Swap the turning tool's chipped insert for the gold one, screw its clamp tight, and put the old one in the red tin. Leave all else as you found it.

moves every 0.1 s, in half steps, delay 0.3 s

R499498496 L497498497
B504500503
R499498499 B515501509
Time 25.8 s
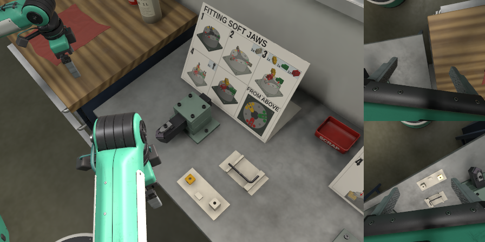C557 R461666315501600500464500593110e461626223 L389678424500600500463500593110e300648423

B529502518
R506504503 B539503524
L507502502 B544503526
B541502525
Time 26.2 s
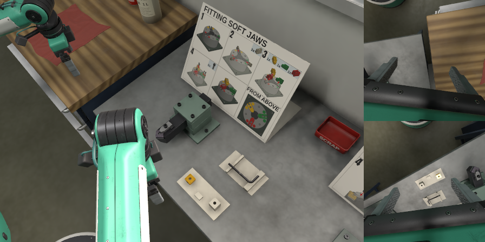C557 R463665318501600500462500592110e464626225 L389677426501600500461500592110e300648424

B532502520
B519501512
hold
hold
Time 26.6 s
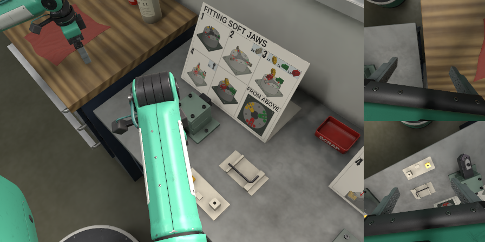C557 R476667337500600500455500589110e482626243 L395679440500600500454500589110e304648429

hold
hold
hold
hold
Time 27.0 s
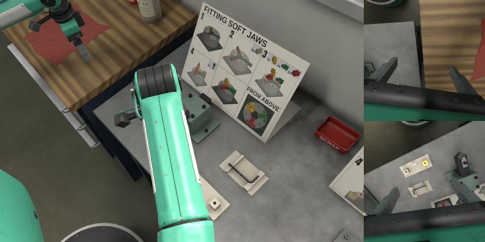C557 R476666339501600500454500589110e487626248 L393678440501600500453500588110e305649430

hold
hold
hold
hold
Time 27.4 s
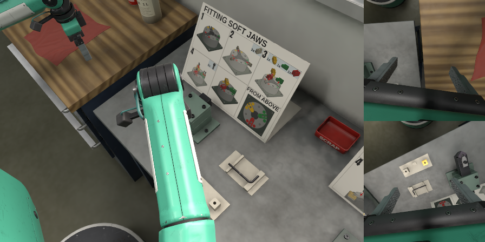C557 R477666340500600500454500589110e487626248 L394678441500600500453500588110e305648430

R514530479500508500460 L530506467500496500460e528486507
R526562461500516500460 L563514437500494500460e554472512
R534576449501518502460 L579516423500494500460e567454509
R535574451501518502460 L579514423500492500460e569448505
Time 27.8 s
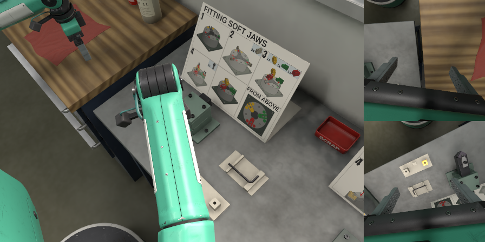C557 R477667339501600500454500589110e487626248 L395678440500600500453500588110e305648430

R531572454500518500464 L573516425500492500460e572450503
R529572456500518500500 L572518426499492498478e580452500
R531572454500518500500 L575516426499492498500e585454496
R529568456500518500500 L576516425502492499500e591456491
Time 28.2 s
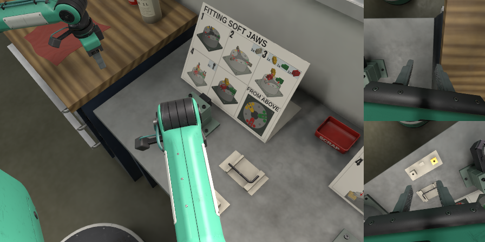C557 R485683330500600500467500594040e492634238 L412682425499600500448499585036e318640432

R518542471500512500500 L578516424500492500500e595458486
L576516425499492498500e597462482
L575516426499492498500e597468479
L573516427500492497500e601474474
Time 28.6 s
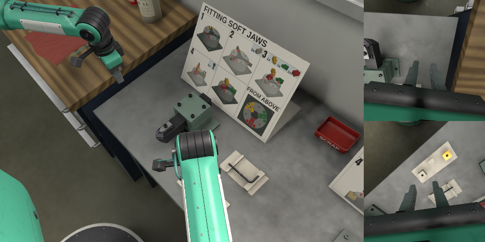C557 R491697322500600500478500598034e495641229 L426686412499600501444499583024e335630432

R499498496 L577516427500492497500e600480470
L577516427499492498500e599484465
L571516431500492500500
L561520439500492500500
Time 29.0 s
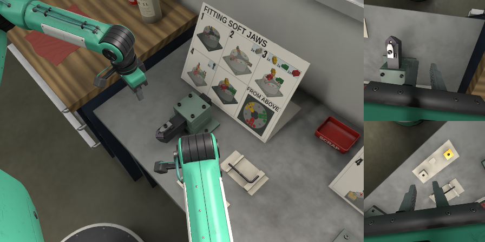C557 R491699321500600500480500598034e495642228 L444690394499600500438499579024e356623427

R497498500 L543534455
L527544472
L513530488
L504510495500500497500
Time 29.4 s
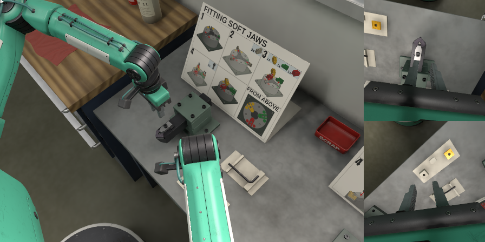C557 R492699320500600500480500598034e495642228 L459695380499600500434499575024e376620420

hold
hold
hold
hold
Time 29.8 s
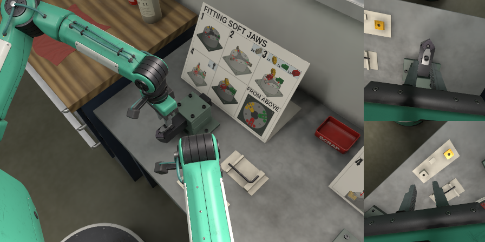C557 R491699321500600500480500598034e495642228 L462701378499600500434500575024e382623418

L497498500
L497496500e502496496
hold
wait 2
L494520499500516500497
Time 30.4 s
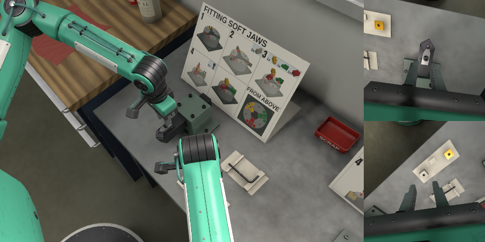C557 R491699321500600500480500598034e495642228 L462701378500600500434500575024e381622418

L492540499500532500500
L493542500500538500500
L496528501500538500500
L496518498499538498500e505512504
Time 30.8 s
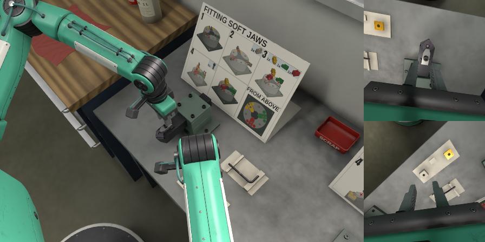C557 R491699320500600500480500598034e495642228 L462701378500600500435500576024e381623418

L498508497499544498500e504508502
L498502497500568500500
L499500498500592500500
L500500500500604500500e503522508
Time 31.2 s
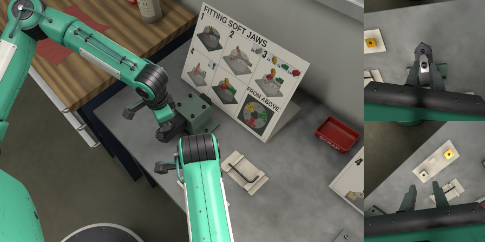C557 R491699321500600500480500598034e495642228 L461709378500600500462500593021e382627420

L497498500500606500500
L499498498499608498500e502518506
L499498498499608498500
L499498498502608499500
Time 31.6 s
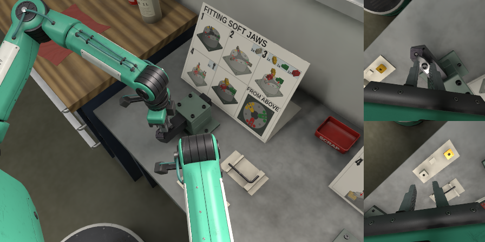C557 R491699320500600500480500598034e495642228 L461710378500600500514500599021e382632422

L499498498500608500500e504520505
L499500498500608500500
L499498498499608498500e501514504
L496498498499606498500
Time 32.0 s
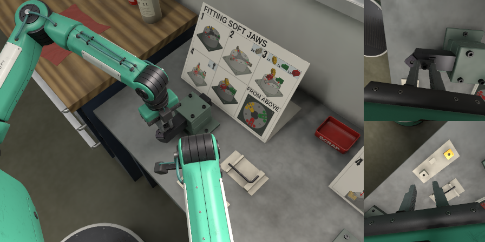C557 R491699320500600500480500598034e495642228 L461710378500600500581500559021e382636424

L497498500499606498500
L499500498500608500500e502514503
L499498498500608500500
L499498498500608500500e504514502
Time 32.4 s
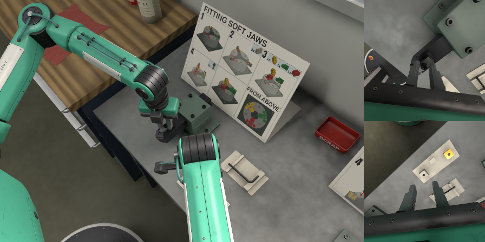C557 R491699321500600500480500598034e495642228 L461710378500600500596500472021e382639425

L499498498499608498500
L499498498499608498500e506514501
L497500500500600500500
L499498498502562499500
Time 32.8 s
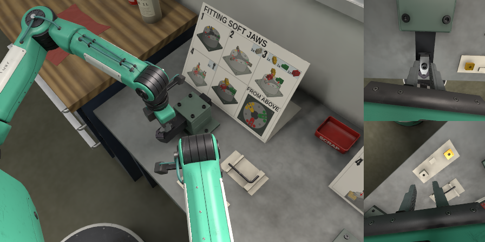C557 R491699320500600500480500598034e495642228 L461710378499600500546500411021e382642425

L499498498499522498500
hold
L499498498500500500479
hold
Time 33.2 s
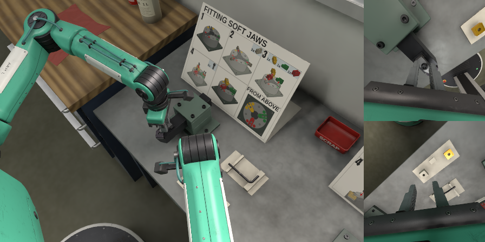C557 R491699321500600500480500598034e495642228 L461710378500600500481500402021e382645426

hold
hold
L499498498500492500500
L499498498500454500500e500490497
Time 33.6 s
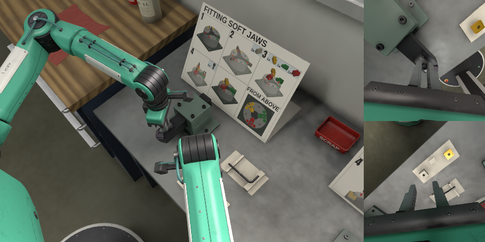C557 R491699321500600500480500598034e495642228 L461710378500600500479500402012e382645426

L499498498500414500500
L499498498500396500500
L499498498501394502500e502486496
L498498497501392502500
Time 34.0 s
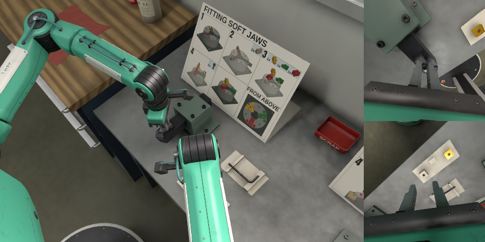C557 R491699321500600500480500598034e495642228 L461710378500600500493500400012e382644426

L498498497503392500500
L498498497501392502500e505486494
L498498497500392500500
L498498497500392500500e505486494
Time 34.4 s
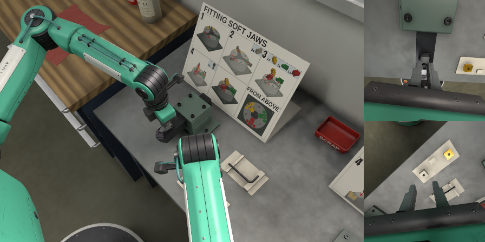C557 R491699321500600500480500598034e495642228 L461710378500600500566500425012e382641425

L498498497501394502500
L498498497501394502500e507486492
L499498498500392500500
L499498498500392500500e504484492
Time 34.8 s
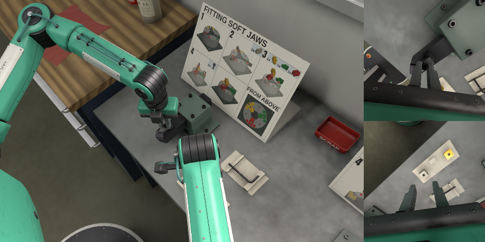C557 R491699321500600500480500598034e495642228 L461710378500600500599500487012e382638424

L499498498500392500500
L499498498500392500500e506482491
L499498498500392500500
L499498498500392500500e507484490
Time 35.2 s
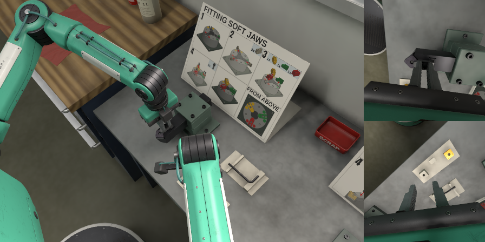C557 R491699321500600500480500598034e495642228 L461710378500600500572500570012e382634423

L499498498500392500500
L499498498500392500500e508480487
L499498498500394500500
L499498498501394502500e508476484
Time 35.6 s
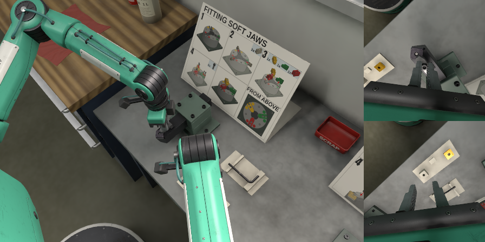C557 R491699321500600500480500598034e495642228 L461710378500600500499500600012e382630421

L499498498501392502500
L499498498500392500500e505492494
L499498498500392500500e503502500
L499498498500392500500
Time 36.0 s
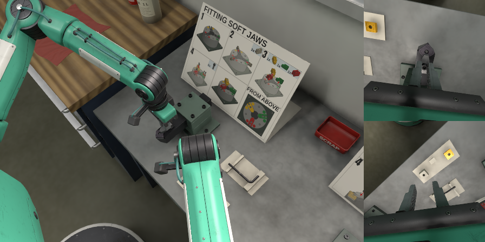C557 R491699320500600500480500598034e495642228 L461710378500600500435500576012e383625419

L499498498500392500500
L499498498503392500500e507476482
L499498498501400502510
L499498498500438500509
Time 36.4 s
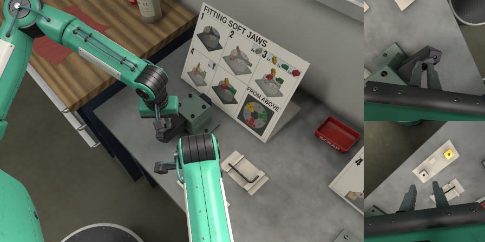C557 R491699321500600500480500598034e495642228 L461710378500600500400500495012e383623418

L497496500500478500500
hold
hold
hold
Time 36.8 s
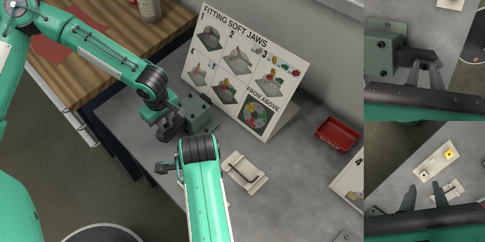C557 R491699320500600500480500598034e495642228 L461710378500600500425500434021e383619415

L499498498502544499500e505508504
L499498498500590500500
L499500498500606500500e502530516
L498500501499608498500
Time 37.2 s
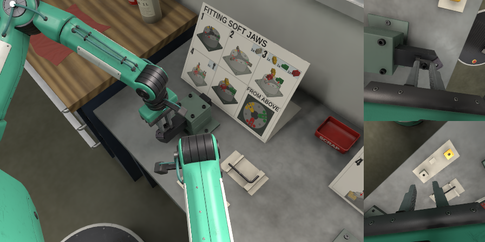C557 R491699320500600500480500598034e495642228 L461710378500600500424500436021e383619415

L499498498499608498500e500526513
L499498498500608500500
L499498498500608500500e504524509
L497500500500606500500
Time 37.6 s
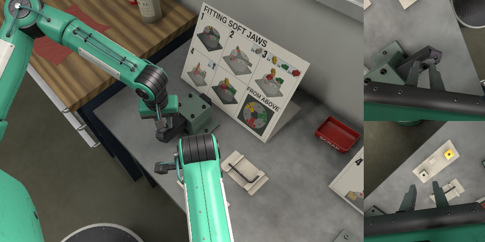C557 R491699321500600500480500598034e495642228 L461710378500600500400500499021e383624418

L499498498500606500500e503524508
L499498498500608500500
L499498498500608500500e503522508
L496500498500606500500
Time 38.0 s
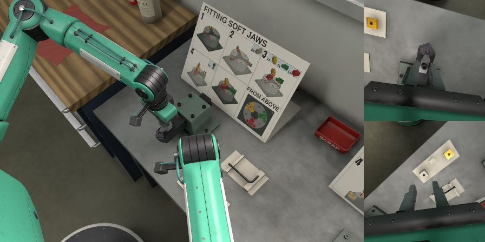C557 R491699320500600500480500598034e495642228 L461710378500600500430500571021e382629421

L498498497499606498500e504518505
L499500498499608498500
L500498500500608500500e505518504
L497498500500608500500
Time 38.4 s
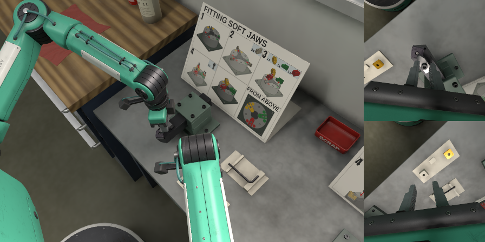C557 R491699321500600500480500598034e495642228 L461710378500600500513500599021e382634423

L499498498500608500500e502514503
L499498498500606500500
L499498498500606500500
L499498498499608498500e502514503
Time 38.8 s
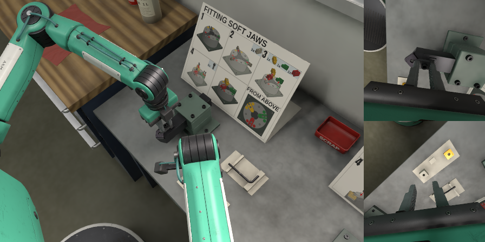C557 R491699321500600500480500598034e495642228 L461710378500600500574500567021e382637424

L499498498499608498500
L498498497500608500500
L498500497500606500500e504516502
L499498498499606498500
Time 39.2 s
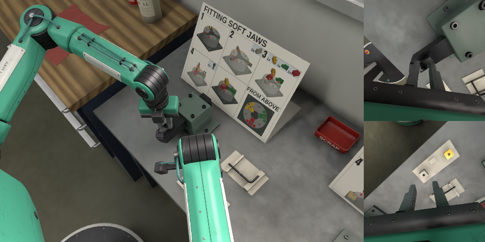C557 R491699321500600500480500598034e495642228 L461710378500600500600500493021e382640425

L497498500499608498500e500510503
L497498500499608498500
L499498498500608497500
L499500498500600500500e507514500
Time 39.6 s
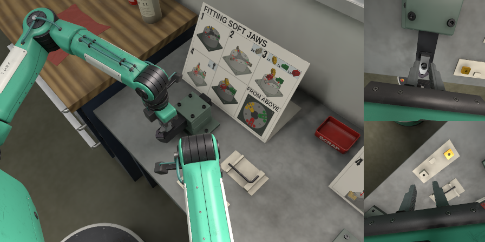C557 R491699320500600500480500598034e495642228 L461710378500600500556500417021e382644426

L499498498500562500500
L499498498500522500500
hold
L499498498500500500479
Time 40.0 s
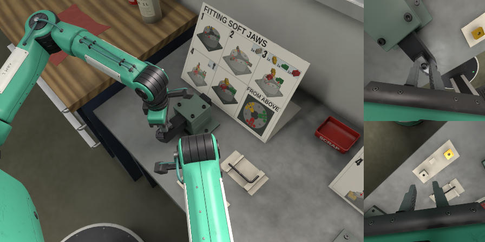C557 R491699321500600500480500598034e495642228 L461710378499600500485500401021e382646426

hold
hold
hold
L499498498500492500500
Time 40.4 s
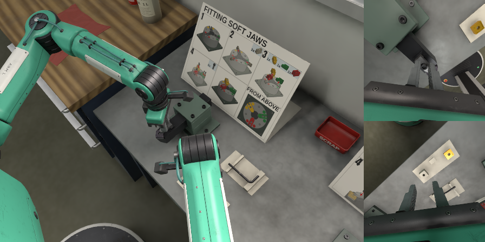C557 R491699321500600500480500598034e495642228 L461710378500600500481500402012e382646426

L499498498500454500500
L499498498502414499500e500488497
L499498498502396499500
L499498498501394502500e502486496
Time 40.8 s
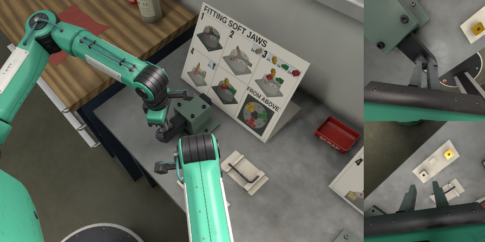C557 R491699321500600500480500598034e495642228 L461710378500600500487500401011e382646426

L499498498501392502500
L499498498501392502500
L499498498500394500500e504486495
L499498498500392500500
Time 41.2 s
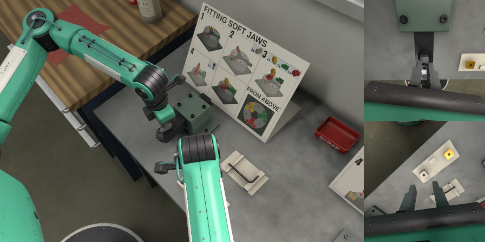C557 R491699321500600500480500598034e495642228 L461710378500600500551500414011e382644426

L499498498501392502500
L499498498501392502500e505488494
L499498498501392502500
L499498498503392500500e505486494
